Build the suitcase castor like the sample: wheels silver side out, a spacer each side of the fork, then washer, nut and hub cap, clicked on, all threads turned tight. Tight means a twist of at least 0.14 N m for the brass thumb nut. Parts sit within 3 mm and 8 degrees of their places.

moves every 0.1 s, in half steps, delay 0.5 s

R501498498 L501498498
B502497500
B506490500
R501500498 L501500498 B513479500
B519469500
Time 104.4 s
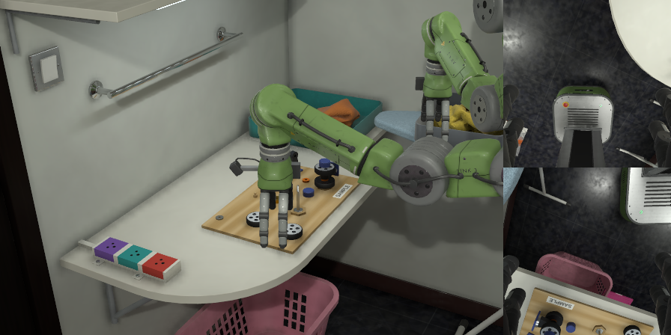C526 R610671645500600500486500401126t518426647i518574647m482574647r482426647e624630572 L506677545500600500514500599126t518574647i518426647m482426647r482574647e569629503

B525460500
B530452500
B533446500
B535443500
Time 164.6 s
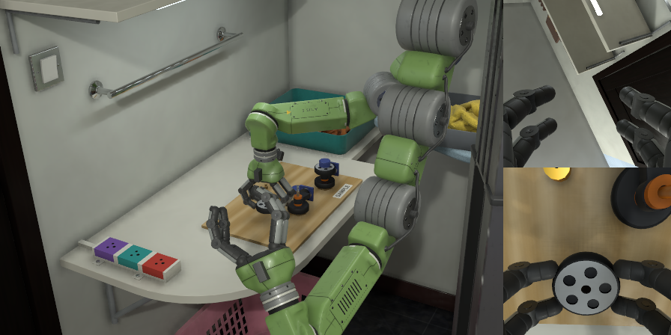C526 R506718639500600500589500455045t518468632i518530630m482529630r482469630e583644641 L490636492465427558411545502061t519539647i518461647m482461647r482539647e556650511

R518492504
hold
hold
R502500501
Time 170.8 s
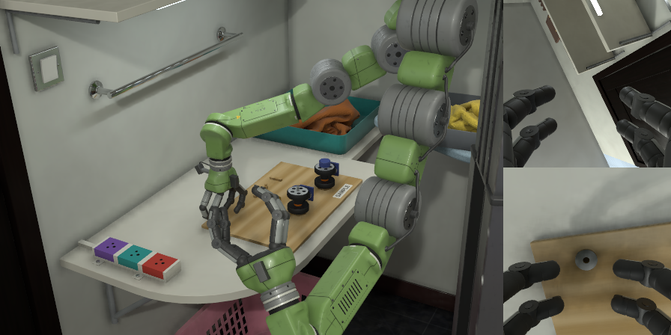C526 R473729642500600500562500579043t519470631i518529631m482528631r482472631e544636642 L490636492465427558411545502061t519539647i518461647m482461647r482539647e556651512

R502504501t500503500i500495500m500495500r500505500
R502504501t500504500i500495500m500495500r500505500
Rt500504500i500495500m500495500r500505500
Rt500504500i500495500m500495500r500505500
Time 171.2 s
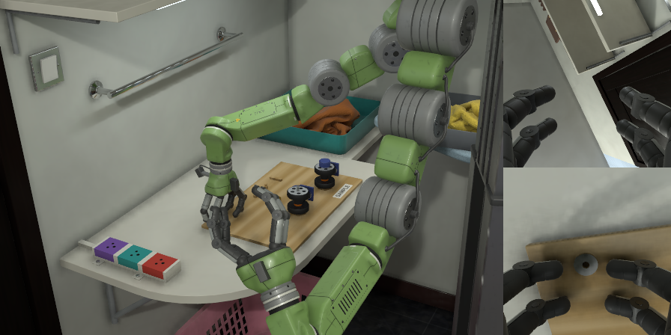C526 R473731642500600500562500579034t519474631i518524631m482523631r482477631e543636642 L490636492465427558411545502061t519539647i518461647m482461647r482539647e556651512

R504502501t500504500i500495500m500495500r500505500
Rt500505500i500495500m500495500r500505500
Rt500505500i500495500m500495500r500505500
Rt500499500i500499500m500495500r500505500
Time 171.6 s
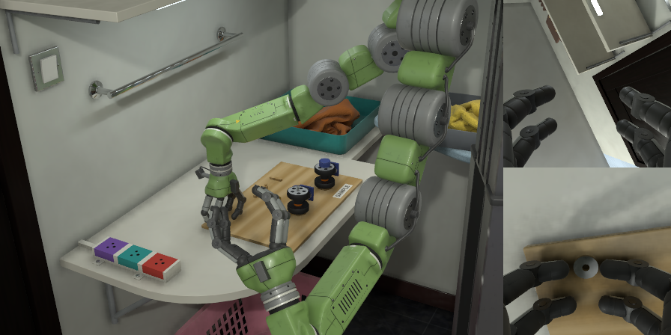C526 R472732642500600500562500579022t519479631i518517631m482517631r482483631e542636642 L490636492465427558411545502061t519539647i518461647m482461647r482539647e556651512

Ri500500499m500495500r500505500
Rm500495500r500505500
Rt500504499i500497499m500499499r500502499
Rt500506498i500493497m500496497r500504497
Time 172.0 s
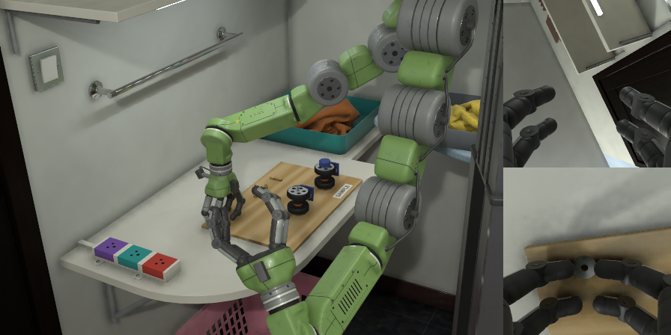C526 R472732642500600500562500579015t519483631i518514631m482512631r482488631e543636642 L490636492465427558411545502061t519539647i518461647m482461647r482539647e556651512

Rt500506498r500504497
R504500501i500492497
R506488502m500496498
R510472503
R530458504
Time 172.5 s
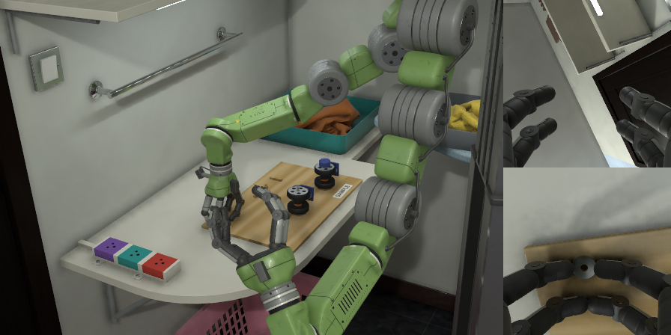C526 R472732642500600500562500579015t519483631i518514630m482507631r482493631e543636642 L490636492465427558411545502061t519539647i518461647m482461647r482539647e556651512

R560454502t500506497r500504497e572508499
R587456503e595508499 Le495494496
R600458505
R606462505
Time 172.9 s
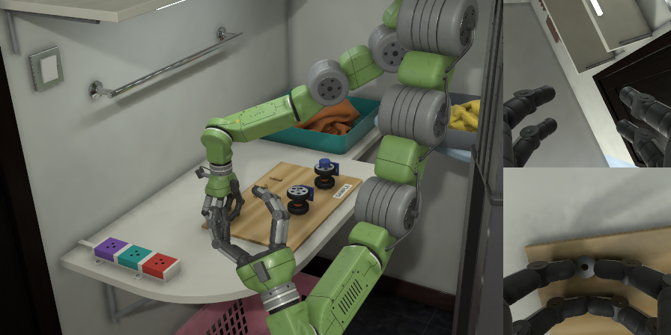C526 R473731642500600500562500579014t519483631i518514631m482506630r482494630e543636642 L490636492465427558411545502061t519539647i518461647m482461647r482539647e556651512

R605462506
R603462505 L500498503
R603462505
R602464504
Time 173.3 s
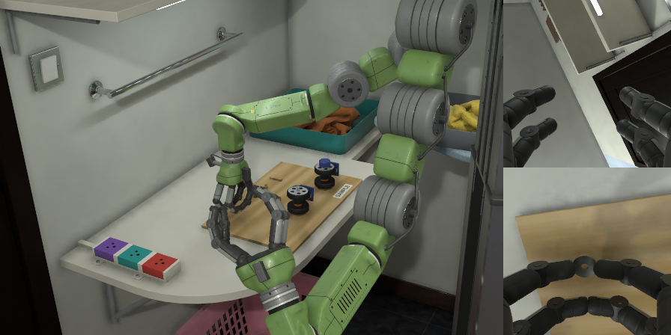C526 R486721643499600500562501579014t519484631i518514631m482506630r482494629e564638642 L490636492465427558411545502061t519539647i518461647m482461647r482539647e556650511

R596466505
R582472503
R566482504e559496496
R542500502e535508497
